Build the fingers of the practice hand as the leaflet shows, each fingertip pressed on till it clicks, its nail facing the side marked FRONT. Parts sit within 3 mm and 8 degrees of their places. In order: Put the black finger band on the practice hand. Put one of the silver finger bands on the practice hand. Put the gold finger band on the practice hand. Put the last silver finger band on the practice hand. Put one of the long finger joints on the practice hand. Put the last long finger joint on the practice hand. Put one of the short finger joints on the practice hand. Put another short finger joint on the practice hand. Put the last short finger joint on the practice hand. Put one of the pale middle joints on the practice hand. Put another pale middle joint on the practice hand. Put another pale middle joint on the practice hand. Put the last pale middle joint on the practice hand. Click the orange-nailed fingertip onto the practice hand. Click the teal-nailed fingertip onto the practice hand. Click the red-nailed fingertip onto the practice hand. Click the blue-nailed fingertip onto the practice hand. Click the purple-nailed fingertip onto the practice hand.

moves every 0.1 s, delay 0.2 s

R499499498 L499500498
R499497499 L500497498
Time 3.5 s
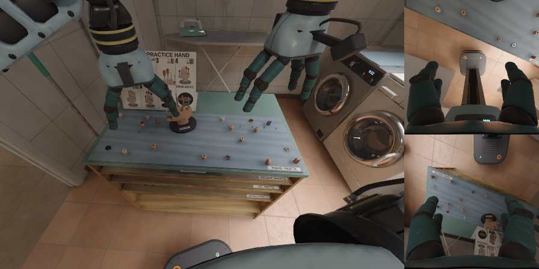C549 R537543314500600500405500469112t519434631i519566631m481566631r481434631e599501271 L468554312500600500595500532112t519566631i519434631m481434631r481566631e412530271 E482549

R499490499e499491501 L500490498e500491500
R500481499e499482501 L500481499e501482500
R500472498e499474500 L499472499e501474500
R500468498e498471500 L499468498e501471500
R499469498e498471500 L499469498e501472500
R499471498e499472501 L499471498e501473500
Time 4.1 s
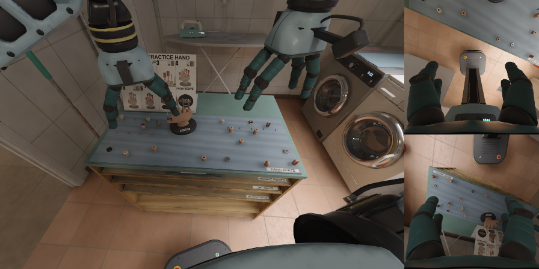C549 R537542314500600500405500469112t519434631i519566631m481566631r481434631e598500271 L468553312500600499595500532112t519566631i519434631m481434631r481566631e412528270 E482549

R499473498e499473501 L499473499e500474500
R500477499e500474502 L500477499e499476500
R500485499e501480502 L500485499e498482501
hold
hold
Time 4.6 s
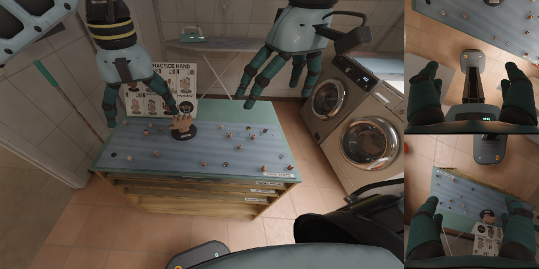C549 R537542314500600500405500468112t519434631i519566631m481566631r481434631e598500271 L468553312500600499595500532112t519566631i519434631m481434631r481566631e412529271 E482549

hold
hold
B500500498
B502499492
B505498483
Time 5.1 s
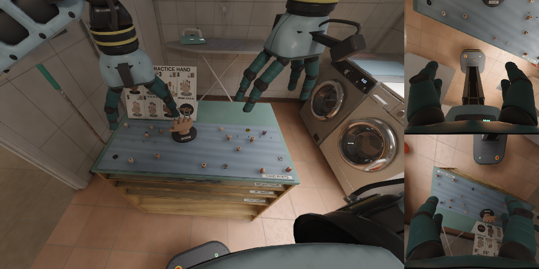C549 R537543314500600499405500469112t519434631i519566631m481566631r481434631e599502271 L468554312500600499595500532112t519566631i519434631m481434631r481566631e412530271 E482549

B508496472
B510495461
R501500500 B512494452
B515493444
B517491436
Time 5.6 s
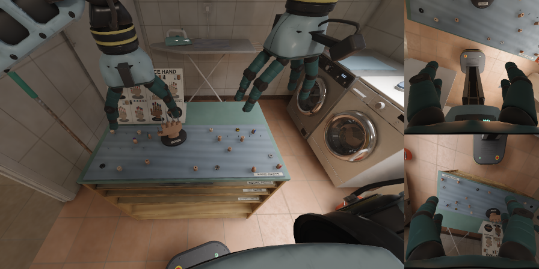C549 R537543314500600499405500469112t519434631i519566631m481566631r481434631e599501271 L468554312500600499595500532112t519566631i519434631m481434631r481566631e412530271 E482549

B518490430
B519490426
B520490423
B520489421
B520488420
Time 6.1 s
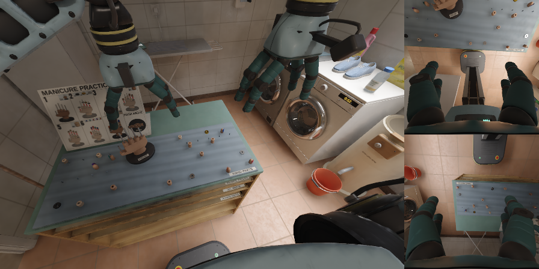C549 R537543314500600500405500469112t519434631i519566631m481566631r481434631e599501271 L468554312500600499595500532112t519566631i519434631m481434631r481566631e412530270 E482549

B520489421
B519490424
B518490428
B517491433
B516492440
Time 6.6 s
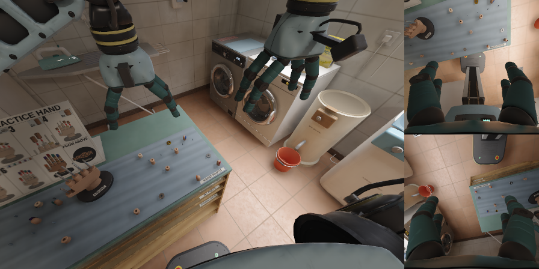C549 R537543314500600499405500469112t519434631i519566631m481566631r481434631e599502271 L468554311500600499595500532112t519566631i519434631m481434631r481566631e412530270 E482549

B514493448
B511494456
B509496465
B506497476
B503498487
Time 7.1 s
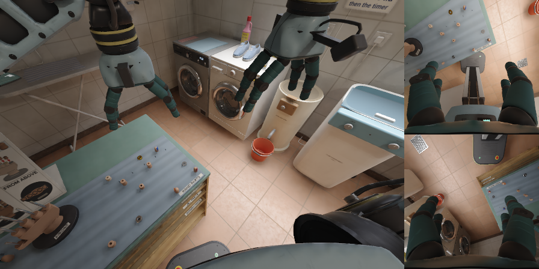C549 R537543313500600499405500469112t519434631i519566631m481566631r481434631e598502270 L468554311500600499595501532112t519566631i519434631m481434631r481566631e411530270 E482549

hold
hold
hold
hold
hold
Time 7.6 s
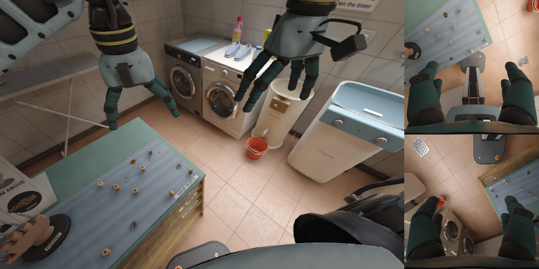C549 R537543314500600500405500468112t519434631i519566631m481566631r481434631e599502271 L468554312500600500595500532112t519566631i519434631m481434631r481566631e412530271 E482549

hold
hold
hold
E501500
E515500
E543500
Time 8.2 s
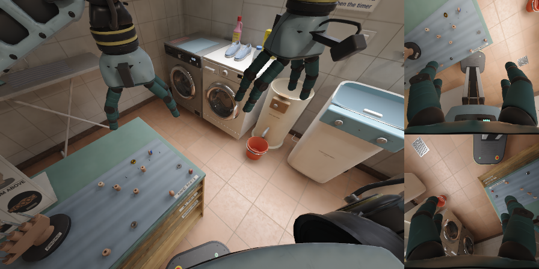C549 R537543314500600500405500469112t519434631i519566631m481566631r481434631e599502271 L468554312500600499595500532112t519566631i519434631m481434631r481566631e412530271 E482549

E578500
E607500
E623500
E623500
E607500
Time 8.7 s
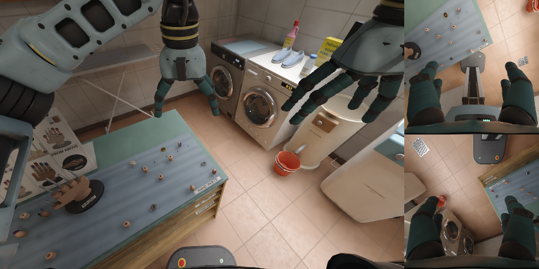C549 R568543293500600500400500509112t519434631i519566631m481566631r481434631e608502229 L504554318500600500600500491112t519566631i519434631m481434631r481566631e436530303 E506549

E575500
hold
hold
hold
hold
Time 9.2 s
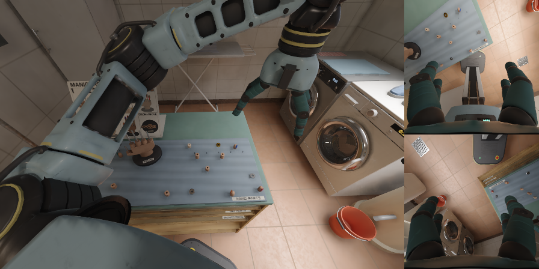C549 R587543263500600500411500546112t519434631i519566631m481566631r481434631e600502188 L538554310499600500589500454112t519566631i519434631m481434631r481566631e469530322 E528549

hold
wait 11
L490504503t500488500i500512500m500512500r500488500e489499503
L479509506
L463516513500499500500t500489500i500511500m500511500r500489500
L449522518500498500500t500489499i500510499m500510499r500489499
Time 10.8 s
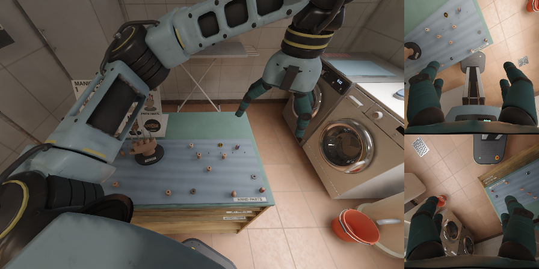C549 R587543262500600500412500547112t519434631i519566631m481566631r481434631e599502188 L536556311500600500588500453099t519557632i519442632m481442632r481558632e467530323 E529549

L438527523500497500500t500489498i500511500m500511500r500489500
L431531524500497500500t500489493i500511495m500511495r500489495
L428532525500497501500t500485485i500512488m500512488r500488488
L427533524500497501500t500485483i500517482m500517482r500483482
L426533522500496501500t500488486i500514484m500514484r500486484
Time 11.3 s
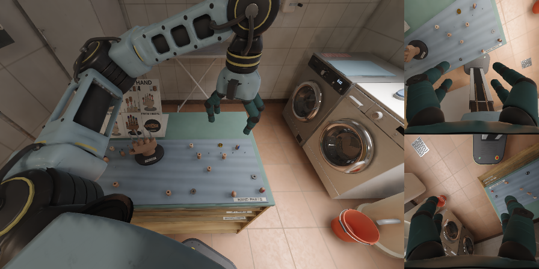C549 R587543262500600500412500547112t519434631i519566631m481566631r481434631e600502187 L513567319501600500590499456065t519539624i519458627m481458627r481542627e442539327 E529549

L426533521500496501500t500491491i500511488m500511488r500489488
L425533519500495501500t500493496i500509493m500509493r500491493
L424534518500495501500t500497498
L424534515500495501500t500497499i500503498m500503498r500497498
L424534513500495501500i500500499m500500499r500500499
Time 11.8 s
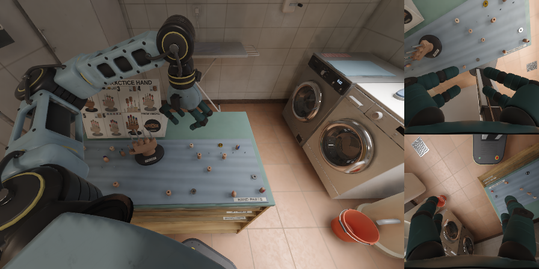C549 R587543262500600500412500547112t519434631i519566631m481566631r481434631e600502188 L483580328501600500592499462031t519523609i519476610m481476610r481524610e411548315 E529549

L424533510500495502500t500497499i500502498m500502498r500498498
L424533508500495502500t500500501i500501500m500501500r500499500
L424534505500495501500e463498435
L424534502501495501500t500501501e471498435
L424534499501494501500
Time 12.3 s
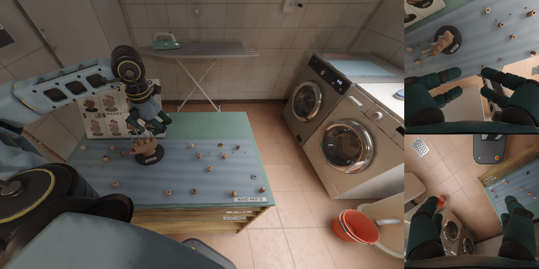C549 R588543262500600500412500547112t519434631i519566631m481566631r481434631e600502188 L452595333500600499595499468028t519522609i519478609m481478609r481522609e390549290 E529549

L425534495501494501500
L425534492500495501500
L425533488500495501500
L425533484501495501500e497496449
L426533480501495501500
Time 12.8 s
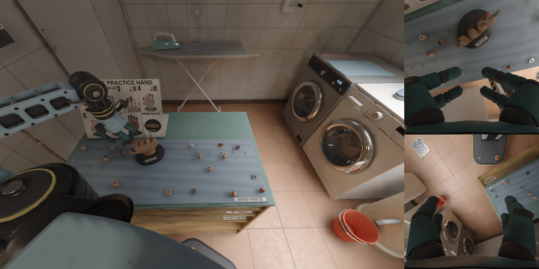C549 R588543262500600500412500547112t519434631i519566631m481566631r481434631e600501188 L422609331501600499597499476028t519522610i519478609m481478609r481522609e383547265 E529549

L427533477501495501500
L428533475500495501500
L428532474500496501500e504500471
Re500500500 L428532473500496501500e503505477
L428533473501496501500e503508481
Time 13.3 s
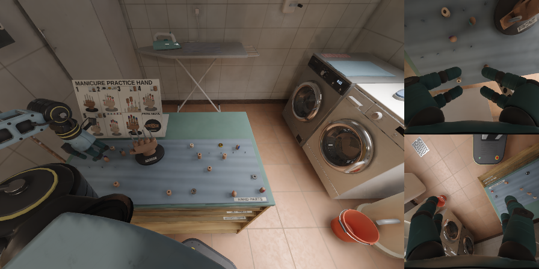C549 R588543262500600500412500547112t519434631i519566631m481566631r481434631e600501188 L392623322501600500598499482028t519522610i519478609m481478609r481522609e384545250 E529549

L429534474e501510490
L436537476500497501500e500514496
L445538480e498515504
L462536486
L478530492
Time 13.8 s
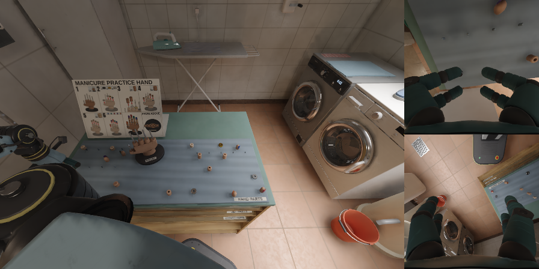C549 R588543262500600500412500547112t519434631i519566631m481566631r481434631e601502188 L365638312501600500599499487028t519522610i519478609m481478609r481522609e385550246 E529549

L491519497
hold
hold
hold
hold
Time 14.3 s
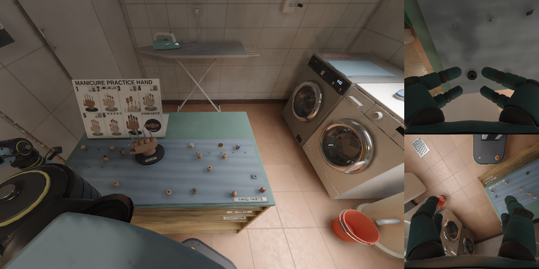C549 R588543262500600500412500547112t519434631i519566631m481566631r481434631e600501188 L359645309500600500599500487028t519522610i519478609m481478609r481522609e384553248 E529549

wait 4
L502499499
hold
hold
hold
L501506499
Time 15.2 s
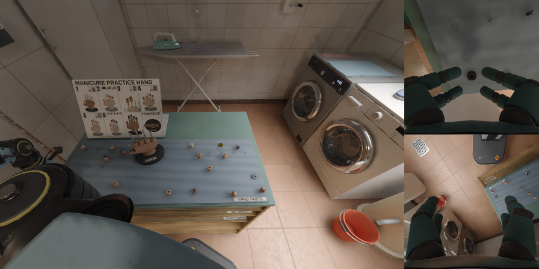C549 R588543262500600500412500547112t519434631i519566631m481566631r481434631e600501188 L359645309500600500599500487028t519522610i519478609m481478609r481522609e384553248 E529549

L501513499501499500500
L501519499
L501520498
L501518498e500509504
L501514499e500509504
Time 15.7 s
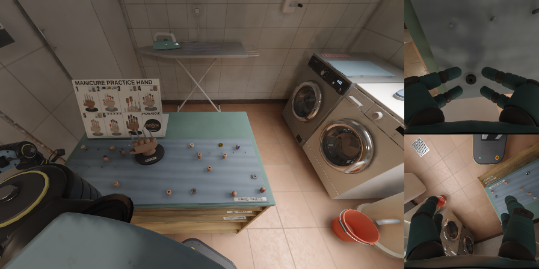C549 R588543262500600500412500547112t519434631i519566631m481566631r481434631e600501188 L359651309500600500599500488028t519522610i519478609m481478609r481522609e384555249 E529549

L500510499
L500507499
hold
hold
hold
